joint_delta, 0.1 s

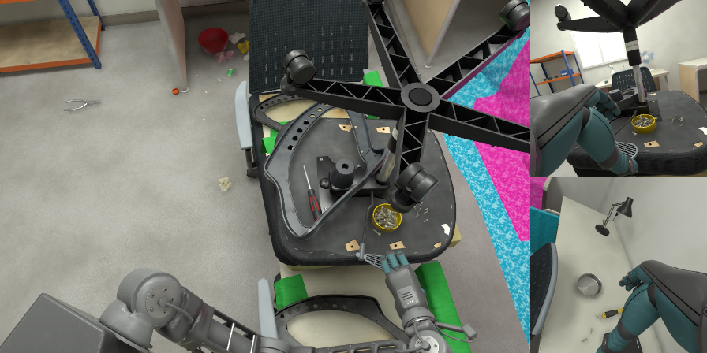R joints 121 15 -85 82 -96 92 -114, 548 18 1190, 0 0 -100, 100 0 0, 96, tips 15 -12 123, 21 106 124, 4 106 125, -13 107 122. L joints 45 -1 26 83 -92 -105 86, 486 578 945, -6 56 -83, 74 -53 -41, 75, tips 15 -1 124, 21 -91 125, 4 -91 125, -13 -92 122. Torso joints 233. Base. Camera 340 200 1890, -25 43 -87, 89 46 -3

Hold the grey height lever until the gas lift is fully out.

R500500500499500500500500 L528495467471509496493499t500500500i500500500m500500500r500500500 T499 B500500500
